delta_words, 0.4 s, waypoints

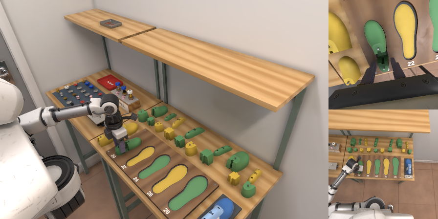R -234 721 725, 0 100 0, 61 0 -79, 41. Base. Camera 765, -3 59 81, 100 6 0

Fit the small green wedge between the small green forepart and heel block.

R right 10 up 39 away 16 tipaway 0 open 4 B500500500
